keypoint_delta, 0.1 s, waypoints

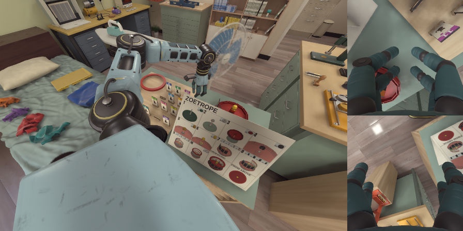R 423 268 -68, 0 100 0, -52 0 85, 112, tips 19 -66 131, 19 66 131, -19 66 131, -19 -66 131. L 142 474 508, 1 100 -1, -19 1 98, 19, tips 18 17 131, 19 -17 131, -19 -17 131, -19 17 131. Base. Head 59 54. Camera 624, 0 81 59, 100 0 0

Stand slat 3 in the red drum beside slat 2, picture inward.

R500500500500500499500500499 L465510507510499506486499496t500500500i500500500m500500500r500500500 B500500500 E499500
